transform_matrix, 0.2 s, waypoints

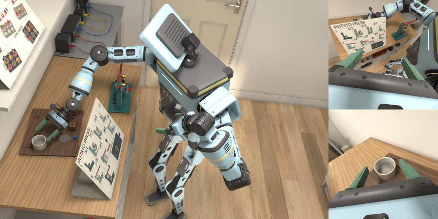R 710 -249 82, 88 24 -41, 26 -97 0, 86. L 308 254 445, 16 -76 -63, -97 -25 5, 110. Base. Camera 974 1062 1533, -44 -57 -70, -84 54 10
right matrix: 0.394 0.259 0.882 0.710 0.105 -0.966 0.236 -0.249 0.913 0.000 -0.408 0.082; gripper: 0.086
left matrix: 0.196 -0.967 0.164 0.308 -0.596 -0.250 -0.763 0.254 0.779 0.051 -0.625 0.445; gripper: 0.110
base: 0.000 0.000 0.000

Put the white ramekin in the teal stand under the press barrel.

right matrix: 0.394 0.258 0.882 0.711 0.105 -0.966 0.236 -0.249 0.913 -0.001 -0.408 0.081
left matrix: 0.196 -0.967 0.164 0.308 -0.596 -0.250 -0.763 0.254 0.779 0.051 -0.625 0.444
